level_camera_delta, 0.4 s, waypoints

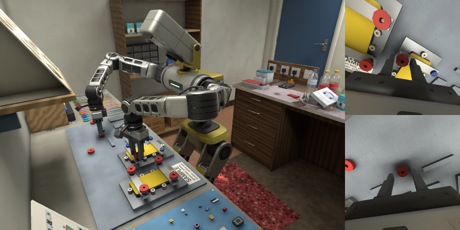R -390 527 990, 0 100 0, -31 0 95, 46. L -157 498 726, 0 100 0, -74 0 67, 39. Base. Camera 1425, -1 42 91, 100 3 0

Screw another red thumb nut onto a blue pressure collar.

R501500500500502500500 L500499500501390501500 B500500500
